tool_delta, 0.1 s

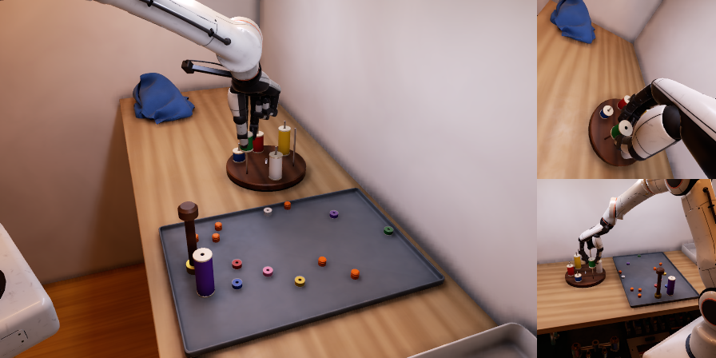R -51 468 954, 0 100 0, 17 0 98, 25, tips 21 43 177, 34 89 178, 9 89 178, -14 61 79, -31 60 72. Base. Camera 603, 0 53 85, 100 -1 0

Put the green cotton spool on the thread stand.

R500501501500500500485t501513497i499493498m500494498r500500500l501500500 B500500500
